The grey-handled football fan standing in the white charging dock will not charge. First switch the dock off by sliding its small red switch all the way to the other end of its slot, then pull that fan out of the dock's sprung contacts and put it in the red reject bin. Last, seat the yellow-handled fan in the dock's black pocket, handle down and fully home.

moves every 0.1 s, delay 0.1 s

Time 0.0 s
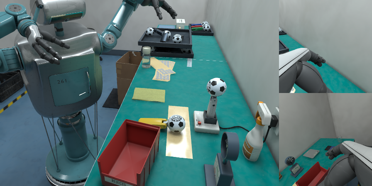C531 R435561419583556505504503400096t515488623i521606624m504606625e356558387 L534547502556564448435495424096t515512623i521394624m504394625e490538576

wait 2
L501502500501501501500
L504504499503504502500
L506507498505507503500
L508510497506509503500e507508503
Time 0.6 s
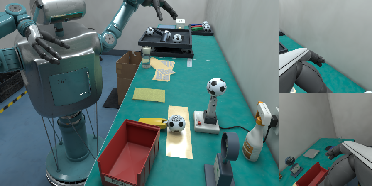C531 R435561419583556505504503400096t515488623i521606624m504606625e356558387 L536549502550569448430497429096t515512623i521394624m504394625e492540576

L510512497508511504500e507510503
L512515496510514504500e510513503
L514518495511517505500e513516502
L514521494513519505500e515518502
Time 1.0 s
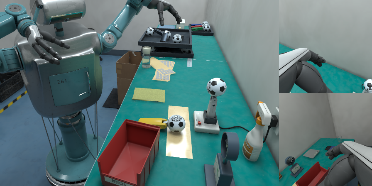C531 R435561419583556505504503400096t515488623i521606624m504606625e356558387 L540555500536578449418501443096t515512623i521394624m504394625e496545578

L514524493514522504500e516520501
L515527490514524503500e517522500
L515529489515527502500e518524499
L514531488516529501500
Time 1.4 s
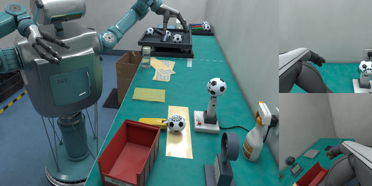C531 R435561419583556505504503400096t515488623i521606624m504606625e356558387 L545567497515589458403505476096t515512623i521394624m504394625e504554578

L514532485516531499500
L513534483515533498500
L512535482515534496500e519528491
L510535480515535494500e519528489
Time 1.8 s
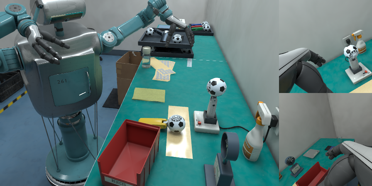C531 R435561419583556505504503400096t515488623i521606624m504606625e355558387 L550581491502597476403508524096t515512623i521394624m504394625e512566575

L508536477514535492500e518528487
L507535476513535490500e516526486
L506534475512535489500e515524484
L504532474511534488500e513521484
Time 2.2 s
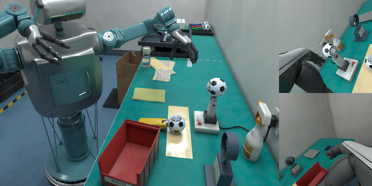C531 R435561419583556505504503400096t515488623i521606624m504606625e355558387 L554598480509600495434509575096t515512623i521394624m504394625e519577568

L502531472510533487500
L501529472509532487500
L500526473507530487500e510516482
L499523474506527487500e507513486
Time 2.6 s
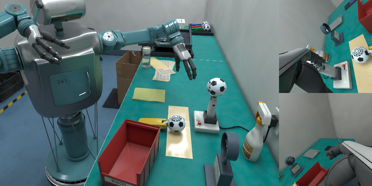C531 R435561419583556505504503400096t515488623i521606624m504606625e356558387 L555610468526596499476507597096t515512623i521394624m504394625e524586560

L497519476505524487500e506511486
L497518478504522488500e505511487
L497515480503519489500e505508486
L497511483503515491500
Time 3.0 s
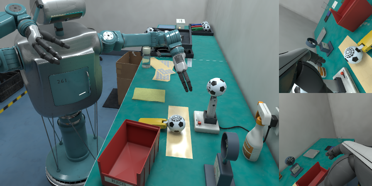C531 R435561419583556505504503400096t515488623i521606624m504606625e356558387 L554616460540592495504503600096t515512623i521394624m504394625e527590554

L497508487502511493500
L497506491501508495500
L499504495501505498500
hold
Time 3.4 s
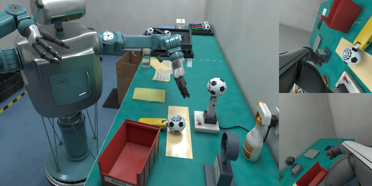C531 R435561419583556505504503400096t515488623i521606624m504606625e356558387 L554619456546588492517500598096t515512623i521394624m504394625e528592551

L500500500
hold
hold
L506508497t500498501i500502501m500503500
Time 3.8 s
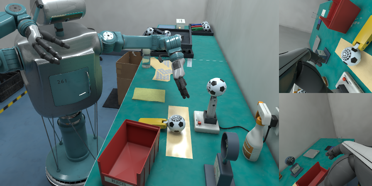C531 R435561419583556505504503400096t515488623i521606624m504606625e356558387 L554619456546589492518500598096t515512623i521394624m504394625e528592551

L512518493t500492501i500508501m500508500
L521530488500500499500t500489501i500511501m500512500
L527538485499500499500t500488500i500512500m500512500
L531544483t500495501i500502500m500501500
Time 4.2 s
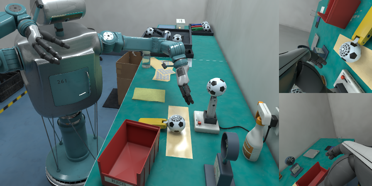C531 R435561419583556505504503400096t515488623i521606624m504606625e356558387 L563632450546588492518500598077t515499624i521408625m504407625e528597546

L531546483t500483501i500510501m500505500
L525543486t500498500i500501500m500501500
L517537492t500488500i500508500m500506500
L510524501t500506499i500498499m500502500
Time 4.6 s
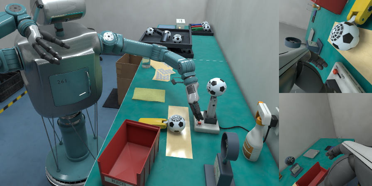C531 R435561419583556505504503400096t515488623i521606624m504606625e356558387 L572648445546588491518500598067t515492625i521411626m504408625e528606538

L505513509
L503504514
L503501516
L503501516t500501500
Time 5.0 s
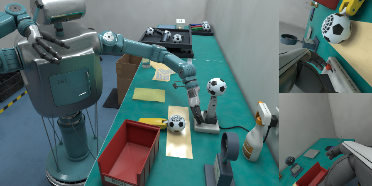C531 R435561419583556505504503400096t515488623i521606624m504606625e356558387 L574651450546588491518501598072t515497624i521408625m504410625e527605542

L502499514500500499500
L499493507499500495500
L498486501499500490500i500504501
L498482497498500483500
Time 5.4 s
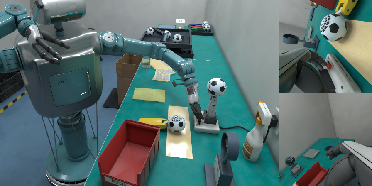C531 R435561419583556505504503400096t515488623i521606624m504606625e356558387 L574647453555583490518500598072t515497624i521410625m504410625e527603547

L498481495496500477500i500501500
L498482494495500474500
L499483494495500473500i500499500
L500485494495500475500
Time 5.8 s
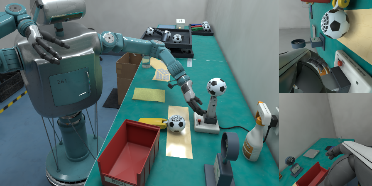C531 R435561419583556505504503400096t515488623i521606624m504606625e356558387 L575639451582556485517500598072t515497624i521410625m504410625e526603551

L500488495496500479500e497507502
L501492497497500484500
L501495498498500489500
hold
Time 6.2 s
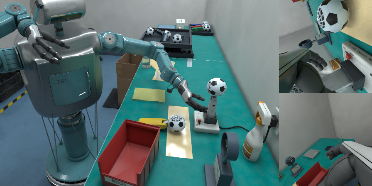C531 R435561419583556505504503400096t515488623i521606624m504606625e356558387 L575635450591538483518501598072t515497624i521409626m504410625e524606552

L500499499500500498500
L500499500
hold
L502500500t500498500i500502500m500503500
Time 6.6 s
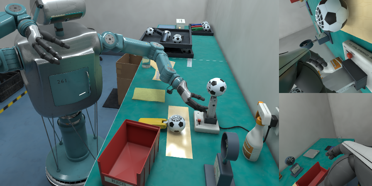C531 R435561419583556505504503400096t515488623i521606624m504606625e356558387 L575634449591537484518500598072t515497624i521409626m504410625e524606552

L506502499t500495500i500504500m500505500
L511504498
L516506497t500496500i500504500
L517507497t500494500i500503500m500502500
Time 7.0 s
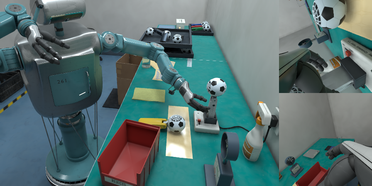C531 R435561419583556505504503400096t515488623i521606624m504606625e356558387 L580636449591537484517500598063t515492624i521414626m504415625e525607550

L514506497t500499500i500501500m500501500
L510504498t500495500i500503500m500502500
L505502499t500501500i500501500m500499500
L502501500m500499500
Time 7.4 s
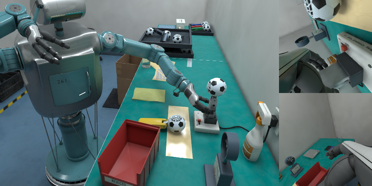C531 R435561419583556505504503400096t515488623i521606624m504606625e356558387 L584638448591537484518500598057t515489625i521416626m504416625e525609548

Li500499500m500499500
Lt500498500i500502500m500503500
Lt500491500i500508500m500509500
Lt500488500i500511500m500512500
Lt500499500i500501500m500501500
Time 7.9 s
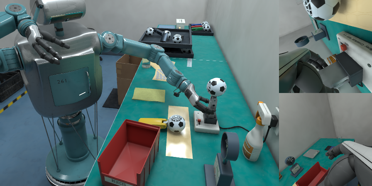C531 R435561419583556505504503400096t515488623i521606624m504606625e356558387 L584638448591537484518500598050t515485625i521421626m504421625e525609548

Lt500491499i500505499m500502499
Lt501478495i500513497m500506498
Lt503466490i500522495m500512497
Lt503469491
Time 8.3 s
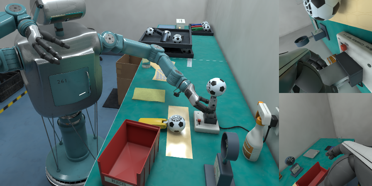C531 R435561419583556505504503400096t515488623i521606624m504606625e356558387 L584638448591537484518500598043t515481624i521423625m504422625e525609548

Lt503467490i499523494m500514496
hold
Lt503468490m500513497
hold
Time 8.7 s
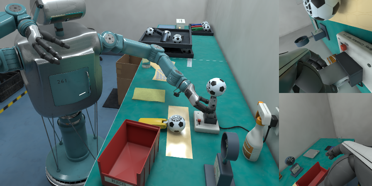C531 R435561419583556505504503400096t515488623i521606624m504606625e356558387 L584638448591537484518500598043t515481624i521424625m504423625e525609548

Lt503470491i499521495m500512497
L500498500t502472492i500519496m500511497
L500490500
L500480500t502473493
L499471500i499518496
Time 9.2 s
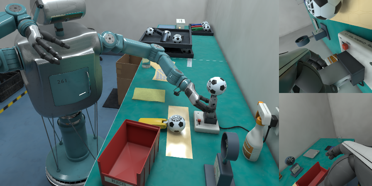C531 R435561419583556505504503400096t515488623i521606624m504606625e356558387 L584633448591537484518500598043t516481624i521424625m504423625e525607548

L497468500500501500500t502474493
L484467499502506502500m501510498
L468468498504512504500
L455470493507518506500
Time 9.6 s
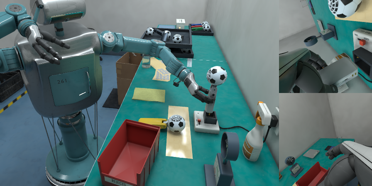C531 R435561419583556505504503400096t515488623i521606624m504606625e356558387 L577621447589540477526498597043t516481624i521424625m504423625e527598551

L450475487509522507500
L451481479511525508500
L453486473513527507500
L456489468514528506500
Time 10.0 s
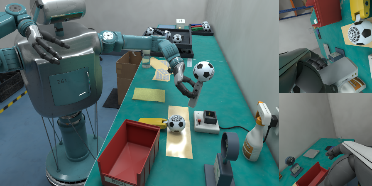C531 R435561419583556505504503400096t515488623i521606624m504606625e356558387 L556613439572554457558488581043t516481624i521424625m505423625e528594547

L459491465514528505500
L460492463514527503500
L460492463514527501500
L459492463515527499500
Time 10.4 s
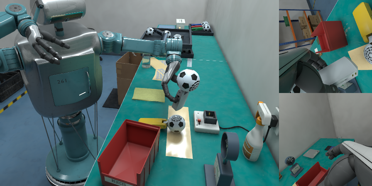C531 R435561419583556505504503400096t515488623i521606624m504606625e356558387 L536609421546569444587476543043t516481624i521424625m505423625e531595524

L458493463515527498500
L457494462514526496500
L457497462514526495500e479479435
L457504463513525493500e473480439
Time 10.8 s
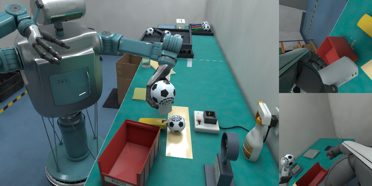C531 R435561419583556505504503400096t515488623i521606624m504606625e356558387 L517608405529579445594466500043t516481624i521424625m505423625e525589496

L458512464511523492500e468485445
L463519471508519492500
L471522478505514494500t500474493
L481520486503509496500
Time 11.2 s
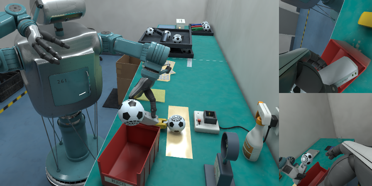C531 R435561419583556505504503400096t515488623i521606624m504606625e356558387 L504615395523582448587459474043t516481624i521424625m505423625e513585477

L488514491502505497500
L494507496501503499500
L498502499500501500500
hold
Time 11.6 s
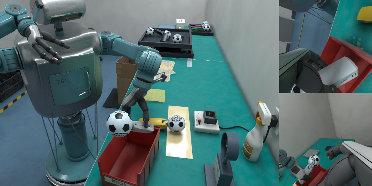C531 R435561419583556505504503400096t515488623i521606624m504606625e355558387 L500619392522583448585457469043t514481624i521424625m505423626e510586473

hold
L500509500501499500500
L500519500502499499500
L501530501504498499500t503475494i500517497m500511497
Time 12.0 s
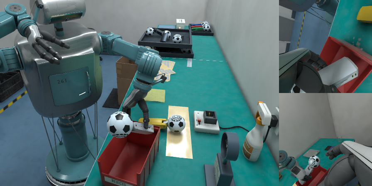C531 R435561419583556505504503400096t515488623i521606624m504606625e355558387 L500623392523583450585457469043t514481624i521424625m505423626e510588473

L501537501505497498500
L500541501505497498500
L500540501505498498500
L501534501504498499500
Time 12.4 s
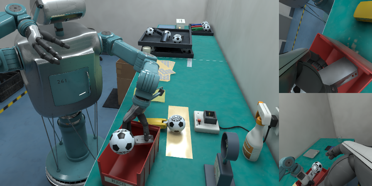C531 R435561419583556505504503400096t515488623i521606624m504606625e356558387 L501640393527586457585457469043t515482624i522424625m505423625e507595472

L500528500502498499500
L499521499501499499500
L499516499
L500514499e499503499
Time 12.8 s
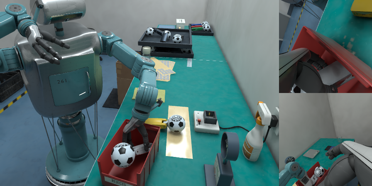C531 R435561419583556505504503400096t515488623i521606624m504606625e355558387 L501650393529587460585457469043t515482624i522424625m505423626e505599471

L500513499t502480496i499513498m500508498
L500508499t501493499i499504499m500503499
Lt501500500i500499500m500499500
L500500500t501501500i500498500
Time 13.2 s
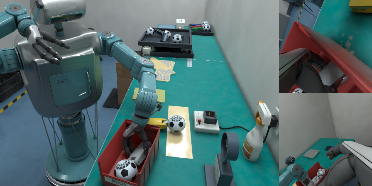C531 R435561419583556505504503400096t515488623i521606624m504606625e356558387 L501653393529587460585457469046t515483624i522423625m505422626e504600471

Lt500501500i500498500m500498500
Lt500502500i500498500m500498500
Lt500507500i500495500m500494500
Lt500506500m500496500
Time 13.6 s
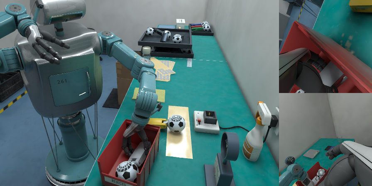C531 R435561419583556505504503400096t515488623i521606624m504606625e356558387 L501653393529587460585457469052t515486625i522420625m505419626e505600471

Lt500503500i500498500m500499500
hold
hold
Lt500499500i499500500
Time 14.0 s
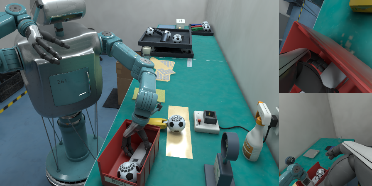C531 R435561419583556505504503400096t515488623i521606624m504606625e356558387 L501653393529587460585457469056t515489624i521417625m505418626e505600471

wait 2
L500490500
L500478500499501500500
L500463500498501501500
L500454501
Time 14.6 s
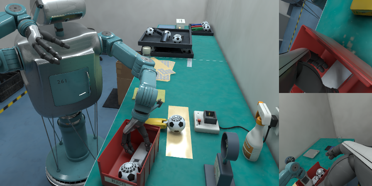C531 R435561419583556505504503400096t515488623i521606624m504606625e356558387 L501645393528586458585457469056t515489625i521417625m505418626e506597471

L501445502499498501500
L501444505500495502500t500503500i500497500m500497500
L503454511502486503500t500508500i500492500m500492500e508477506
L505469517505477505500e512484511
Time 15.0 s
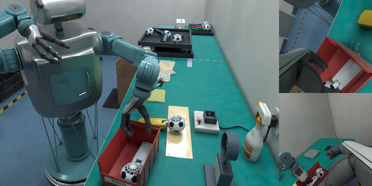C531 R435561419583556505504503400096t515488623i521606624m504606625e356558387 L502621396531588463590460481066t515493625i521412625m505413626e509587472

L507483520506472506500
L508493520507472507500
L508498520506472507500
L508501520506472508500
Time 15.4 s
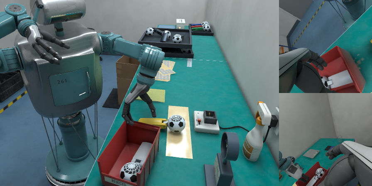C531 R435561419583556505504503400096t515488623i521606624m504606625e356558387 L505618404533593483594469512072t515497625i521410625m505410626e515586479

L508503520505472508500
L508503520504472509500
L509503521503472509500
L510504522503472510500e517506531
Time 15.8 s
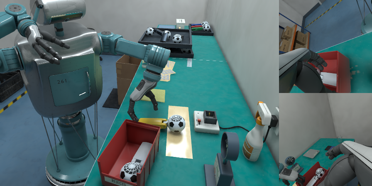C531 R435561419583556505504503400096t515488623i521606624m504606625e356558387 L508619414525597500585478548072t515497625i521410625m505410626e521590489

L510506523502472510500e516508534
L510507524501472510500e515511537
L510510526500472511500e514513541
L511514527499472511500
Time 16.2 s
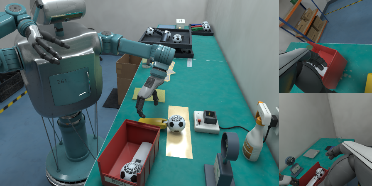C531 R435561419583556505504503400096t515488623i521606624m504606625e356558387 L512623426505599509557490582072t515497625i521410625m505410626e528594505

L512520529498473510500
L512524531497475509500
L511528529497479508500
L509528524497484506500
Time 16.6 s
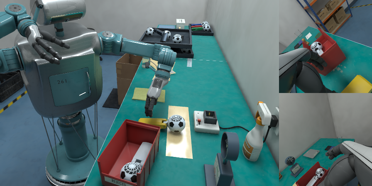C531 R435561419583556505504503400096t515488623i521606624m504606625e356558387 L516634438491600504527499596072t515497625i521410625m505410626e531599526

L506524517498490504500
L504517511499494502500
L502508506
hold
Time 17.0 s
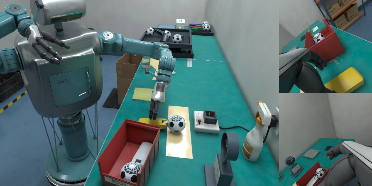C531 R435561419583556505504503400096t515488623i521606624m504606625e356558387 L518640442488599502519501598072t515497625i521410625m505410626e530601536

L500500500
hold
L500502500
L500510500
L500520500t500498500i500503500m500503500
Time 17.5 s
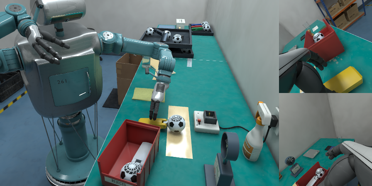C531 R435561419583556505504503400096t515488623i521606624m504606625e356558387 L517643442488599502519501598072t515497625i521410625m505410626e530601536

L500527500t500496500i500506500m500505500
L500529500t500496500i500505500
L500525500t500499500i500501500m500500499
L500519500t500493500i500504500m500502499
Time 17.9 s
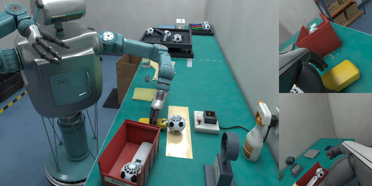C531 R435561419583556505504503400096t515488623i521606624m504606625e356558387 L517653442488599502519501598064t515493625i521415625m505414626e529605536

L500510499t500499500i500501500m500501500
Lt500497500i500503500
L500500500t500501500i500499500
Lt500498500i500503500m500503500
Lt500493500i500508500m500508500
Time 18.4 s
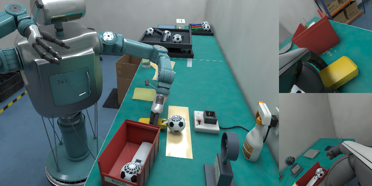C531 R435561419583556505504503400096t515488623i521606624m504606625e356558387 L518655442488599502519501598060t515491625i521417625m505415625e528606536

Lt500489500i500512500m500512500
Lt500489500i500511500m500512500
Lt500499500i500499500m500505500
Lt501489498i500506499m500502499
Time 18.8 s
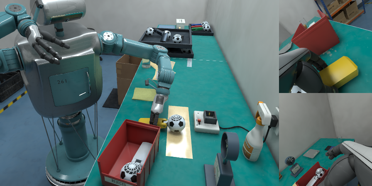C531 R435561419583556505504503400096t515488623i521606624m504606625e356558387 L518655442488599502519501598045t515485625i521425626m505425626e528606536

Lt502475494i500514496m500506497
Lt503465490i500522494m500510496
Lm500511496
Lt502466490i499524494m500513496
hold
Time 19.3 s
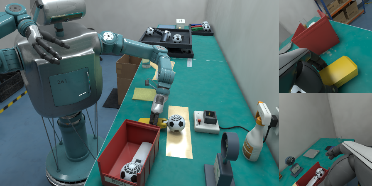C531 R435561419583556505504503400096t515488623i521606624m504606625e356558387 L518655442488599502519501598043t515483624i521425625m504425625e528606536

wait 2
L499489500500500497500
L500478500499499493500e503487503
L508466502497499487500
L517459504496500481500
